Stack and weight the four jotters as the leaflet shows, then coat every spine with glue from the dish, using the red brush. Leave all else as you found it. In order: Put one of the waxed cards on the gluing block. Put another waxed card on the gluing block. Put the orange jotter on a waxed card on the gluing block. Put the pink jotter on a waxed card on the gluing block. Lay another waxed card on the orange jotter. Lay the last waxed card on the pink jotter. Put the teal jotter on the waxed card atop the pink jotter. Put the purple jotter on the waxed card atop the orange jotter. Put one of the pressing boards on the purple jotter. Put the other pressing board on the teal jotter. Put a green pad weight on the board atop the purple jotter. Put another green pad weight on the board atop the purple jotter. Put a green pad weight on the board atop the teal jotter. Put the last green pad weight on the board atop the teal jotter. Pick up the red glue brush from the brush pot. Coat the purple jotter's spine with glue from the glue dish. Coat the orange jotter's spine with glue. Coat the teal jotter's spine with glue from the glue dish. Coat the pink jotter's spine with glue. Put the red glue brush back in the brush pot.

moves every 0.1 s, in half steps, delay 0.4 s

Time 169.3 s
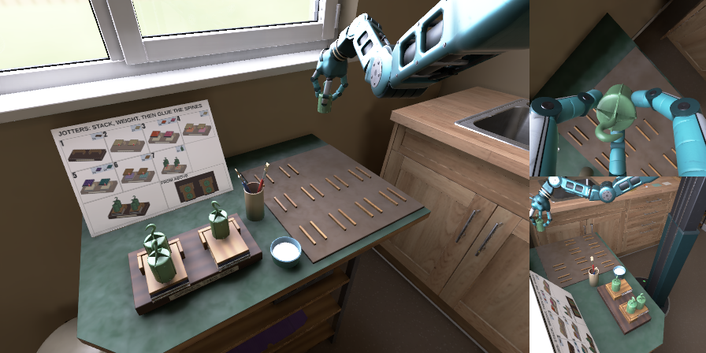C536 R545577471496597525570520432039t500471652i523513651m476514651e559532380

R453510397498484500500t500519492i484486492m519484489
R454508395498486500500i484486492m519484489
R454508393498488500500i484486492m519484489
R456508393500488500500i484486491m518484489
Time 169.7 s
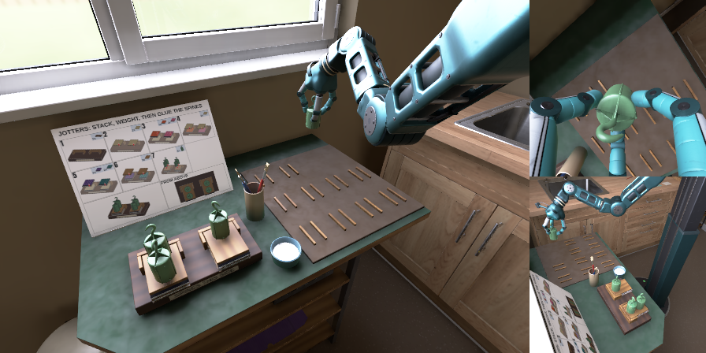C536 R533581451493597525579520442039t500471651i523513651m476514651e555549366

R456506393500488500500i484486491m518484489
R456506393498488500500i484486491m518483489
R456506395498490500500i484486491m518483489
R456506395498490500500i484486491m518483489
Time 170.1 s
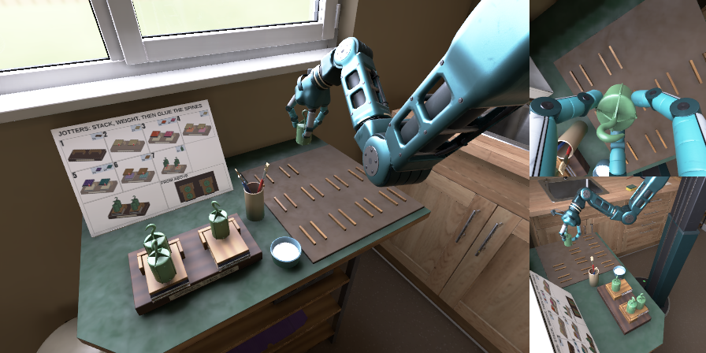C536 R524584429491597524584520450039t500471651i523513651m476514651e552559350

R454506395498488500500i484486491m518483489
R452506395500488500500i484486491m518483489
R452508395500488500500i484486491m518483489
R451508396498486502500i484486491m518483489
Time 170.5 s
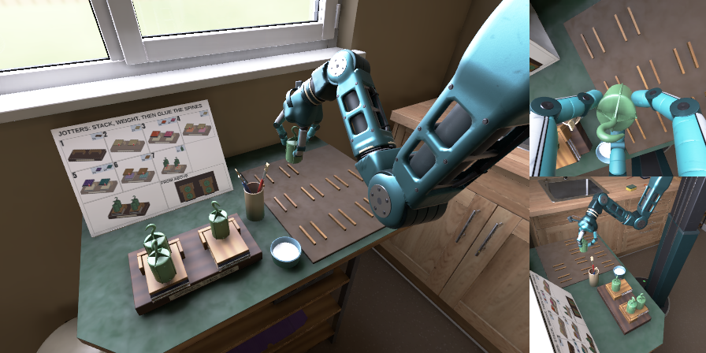C536 R515585407489597523588520457039t500471651i523513651m476514651e551566333

R449508398498486502500i484486491m518483489
R444510403498484500500i485486491m518483489
R438514406500482500500i485486491m518483489
R431520412500480500500i485486491m518483489
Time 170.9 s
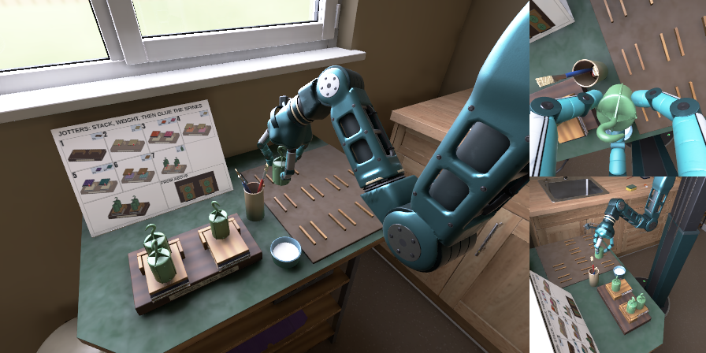C536 R505587385488597522592520465039t500471651i523513651m476514651e553570318

R425524419498476502500i485486492m518483489
R420534436498474502500i485486492m518483489
R423542454498472500500i485486492m518483489
R444542475498476500500i485486492m518483489
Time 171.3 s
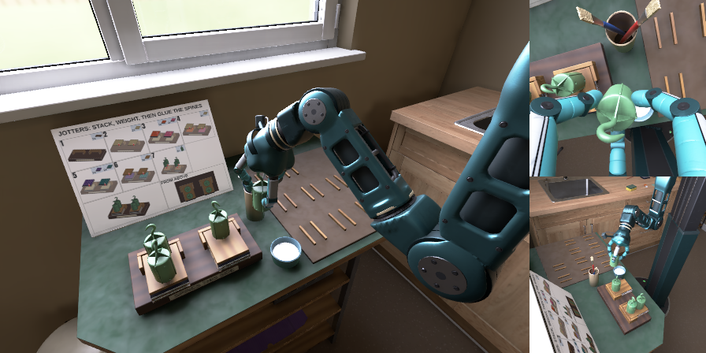C536 R493591365485597521595520476039t500471651i523513651m476514651e558570309

R467534490498484502500i485486492m518483489
R487520498i485486492m518483489
R498506500i485486492m518483489
Ri485486492m518483490
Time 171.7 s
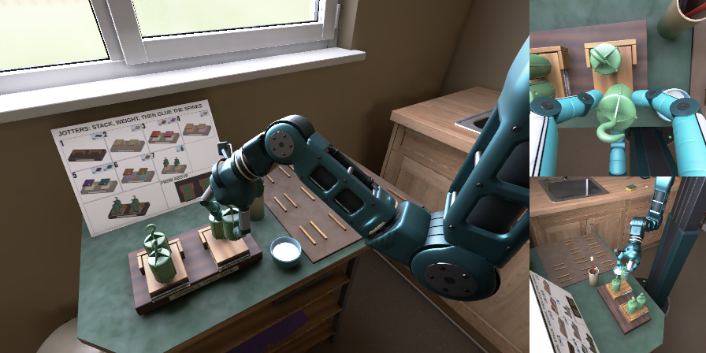C536 R477599353482597517598519494039t500471651i523513651m476514651e557570309

Ri485486492m518483490
Ri485486492m518483489
Ri485486492m518483489
Ri485486492m518483489
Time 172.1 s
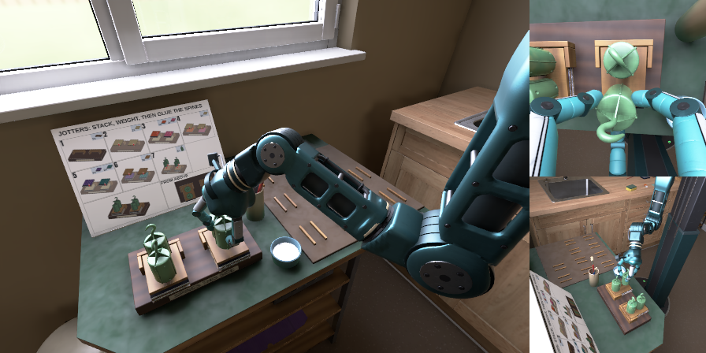C536 R474603352480597516598520498039t500471651i523513651m476514651e556570310

Ri485486492m518483489
R502498500i485486492m518483489
Ri485486492m518483489
Ri485486492m518483489
R500496500i485486492m518483489
R500500500502498500500i485486492m518483489
R501508504i485486492m518483489
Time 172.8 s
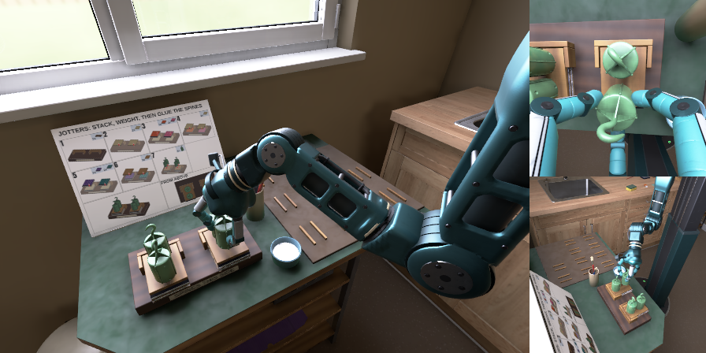C536 R474603352480597515598520498039t500471651i523513651m476514651e556570310

R501518504502500498500i486486492m517483489
R501524504i486486492m517483489
R500522502502500500500i486486492m517483489
R500516502i486486492m517483489
R500512500t500511496i492492496m510490495
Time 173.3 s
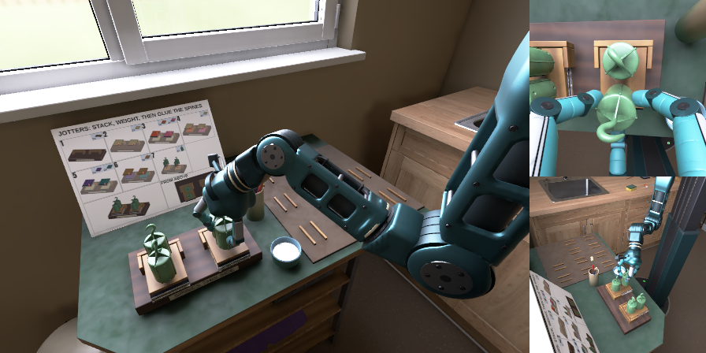C536 R474604353481597516598520499039t500471651i523513651m476514651e556570309

Rt500501500i499499500m501499500
Rt500499500i501500500m499500500
R502502500t500499500i501501500m499501500
Rt500499500i502501500m498501500
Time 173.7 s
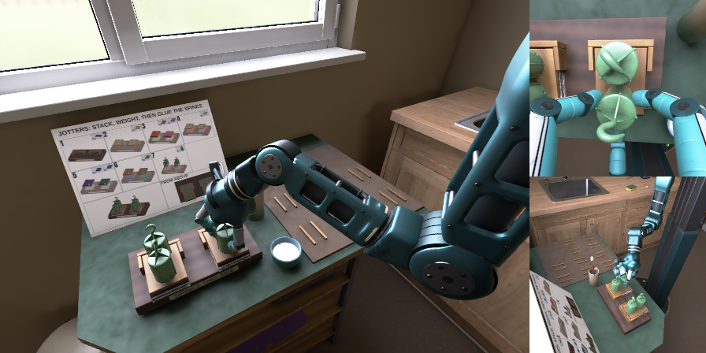C536 R474609354482597517598519499039t500471651i523514651m476514651e557570309

Rt500498500i502501500m498501500
Rt500492499i508505500m492505500
Rt500490500m492505501
Rt500494501i507504501
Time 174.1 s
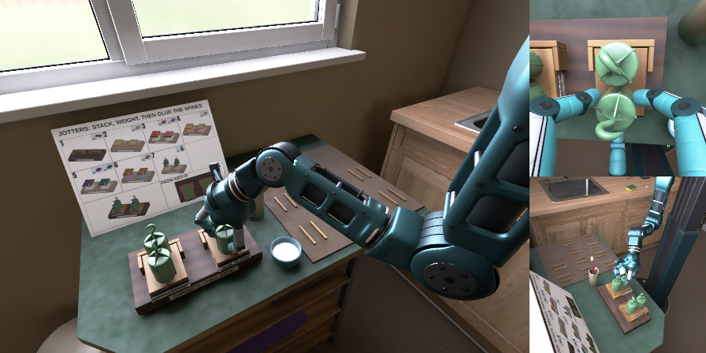C536 R474609354481597517598519499043t500469652i525514652m475515652e557570309

Rt500498501
hold
hold
R500482500
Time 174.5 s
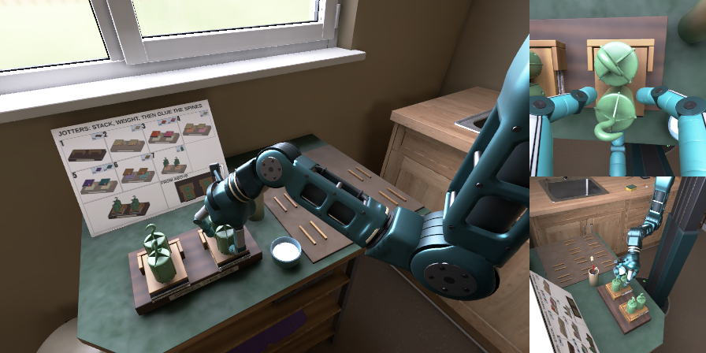C536 R474610354481597517598519499057t500462652i531518652m468518652e557570309

R500462500t500503500i497499500m503498500
R500438500t500509500i493496500m508496500
R502424502504500501500t500512500i489494500m511494500
R516424509511496506500t500513500i489494500m511494500
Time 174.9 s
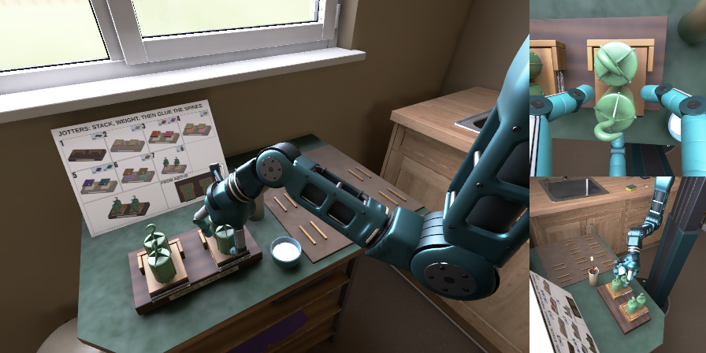C536 R474610354481597517598519499063t500460653i534520653m466520653e557570309

R534438518518490511500t500512500i489494500m511494500
R562456534527482515500t500506498i493496497m507496497
R580468551535478520500t500502500i498499500m502499500
R583488569539478523500t500502499i497498499m503498499
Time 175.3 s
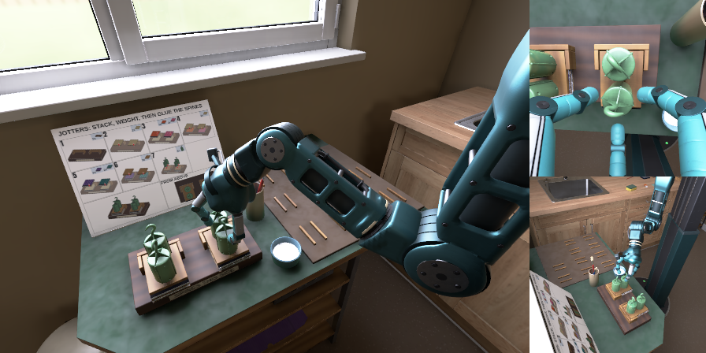C536 R475598354481596518598520499049t500467653i528516653m472516653e555570310

R575506579542482524500t500510496i489493495m511493495
R562524587544486524500t500501501i500500501m500500501
R555536589548492525500t500503500i496498499m504498499
R548546584552500524500t500507497i491495495m509495495
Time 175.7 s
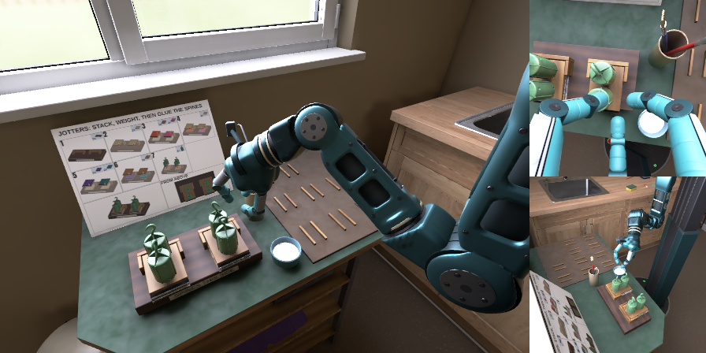C536 R485588361468589532595529515027t500478652i519511651m482511651e563570303

R546550575556506524500t500498501i503502502m497502502
R544548556556512524500m494503503
R544544538555518522500
R541542520555522520500
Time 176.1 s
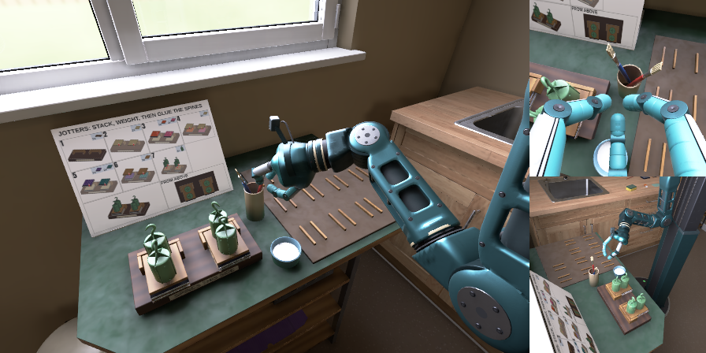C536 R498591378449569552586538535019t500481652i515509651m485509651e563568293

R538538509553522520500
R531530504544520516500
R523520502531516510500
R512510500517510505500
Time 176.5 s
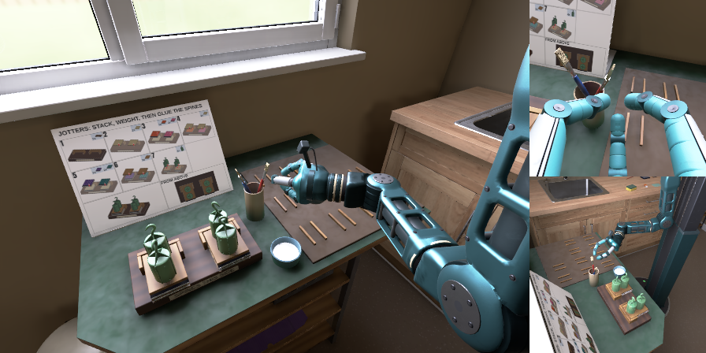C536 R507600391444534576582538543022t500480652i517510652m484509652e559568292

hold
R500500500
hold
R498500500
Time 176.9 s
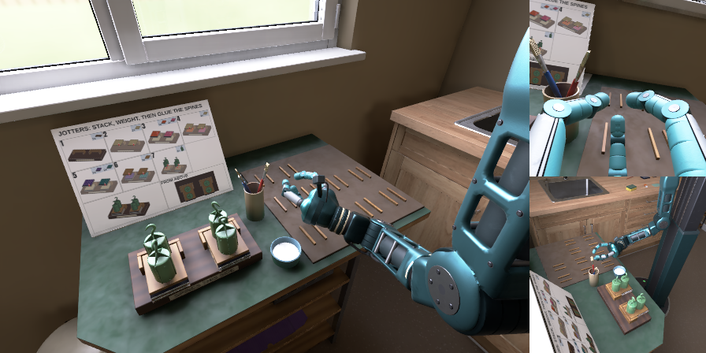C536 R514606393454503589584534543024t500480653i518510653m482510652e558569297

R487498498500498500500
R473496495502496502500
R458494492502496502500
R447492490502494502500
